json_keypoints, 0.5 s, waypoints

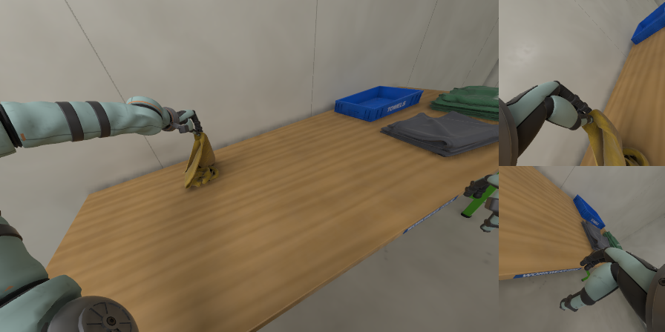R 640 -168 112, 14 1 -99, 99 10 14, 68, tips 13 -1 105, 17 80 105, 4 80 105. L 557 536 242, 42 14 -90, -85 -29 -44, 0, tips 12 -29 105, 18 -41 105, 3 -41 106. Base. Head 35 22. Camera 222 54 451, 62 53 -58, 55 -82 -16
{"right": {"points": [623.2, -169.8, 230.4, 596.2, -173.0, 105.5, 683.0, -164.0, 117.6], "thumb": [12.5, -1.1, 104.6], "index": [17.4, 79.9, 105.3], "middle": [3.5, 79.5, 105.1]}, "left": {"points": [506.6, 519.1, 349.7, 548.1, 532.6, 237.5, 565.1, 538.5, 246.3], "thumb": [12.4, -29.4, 104.7], "index": [18.4, -41.3, 105.3], "middle": [3.3, -41.2, 105.8]}, "base": [0.0, 0.0, 0.000], "head": [0.610, 0.385]}

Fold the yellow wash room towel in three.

{"right": {"points": [623.2, -170.2, 230.4, 596.2, -173.3, 105.5, 683.0, -164.2, 117.6], "thumb": [12.7, -1.4, 104.6], "index": [17.3, 80.1, 105.2], "middle": [3.6, 79.7, 105.1]}, "left": {"points": [517.3, 433.0, 403.3, 571.1, 444.7, 296.2, 587.6, 448.4, 306.8], "thumb": [16.2, -59.6, 90.0], "index": [15.2, -21.2, 94.4], "middle": [4.4, -30.0, 98.9]}, "base": [0.0, -0.1, 0.000]}
